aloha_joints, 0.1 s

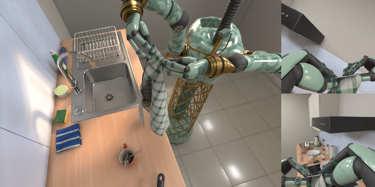R joints 159 -4 -81 61 95 -102 -13, 389 -260 1514, 35 68 -64, 94 -28 21, 0, tips 7 31 105, 17 35 103, 3 43 106. L joints 130 -2 85 63 122 9 -97, 397 -222 1491, -22 -97 -9, -95 23 -21, 0, tips 13 -33 105, 18 -39 105, 3 -38 105. Torso joints 835. Camera 691 -212 1771, -54 -16 -83, -22 98 -4
[2.264, -0.029, 1.489, 1.106, 2.128, 0.154, -1.688, 0.00, 0.013, -0.033, 0.105, 0.018, -0.039, 0.105, 0.003, -0.038, 0.105, 2.775, -0.062, -1.410, 1.065, 1.654, -1.786, -0.229, 0.00, 0.007, 0.031, 0.105, 0.017, 0.035, 0.103, 0.003, 0.043, 0.106, 0.835]

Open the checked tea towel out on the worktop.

[2.264, -0.029, 1.489, 1.107, 2.128, 0.154, -1.688, 0.00, 0.017, -0.065, 0.087, 0.015, -0.019, 0.093, 0.005, -0.028, 0.099, 2.775, -0.062, -1.410, 1.065, 1.654, -1.786, -0.228, 0.00, 0.017, 0.068, 0.086, 0.014, 0.018, 0.092, 0.004, 0.030, 0.098, 0.835]
